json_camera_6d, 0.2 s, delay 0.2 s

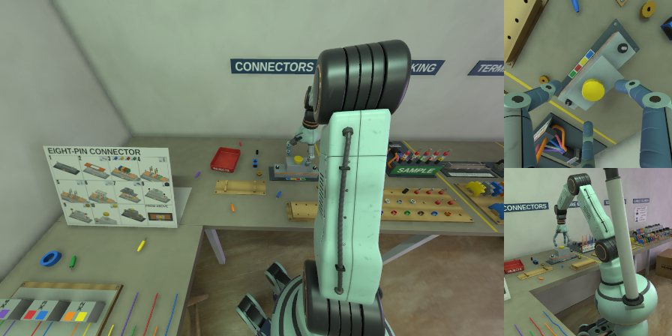R 222 -56 742, 1 70 71, -19 -70 69, 89, tips 0 -52 147, 46 27 147, -45 26 147. Base. Head -45 45. Camera 609, 0 -71 -71
{"arm": {"position": [0.222, -0.056, 0.742], "rotation": [-0.982, 0.140, -0.124, -0.187, -0.695, 0.694], "gripper": 0.089, "thumb": [0.000, -0.052, 0.147], "index": [0.046, 0.027, 0.147], "middle": [-0.045, 0.026, 0.147]}, "base": [0.000, 0.000, 0.000], "head": [-0.779, 0.788]}

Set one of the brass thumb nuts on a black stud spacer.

{"arm": {"position": [0.267, -0.027, 0.706], "rotation": [-0.572, 0.579, -0.582, -0.821, -0.400, 0.408], "gripper": 0.052, "thumb": [0.000, -0.033, 0.147], "index": [0.029, 0.017, 0.147], "middle": [-0.027, 0.016, 0.147]}, "base": [0.000, 0.000, 0.000], "head": [-0.778, 0.788]}
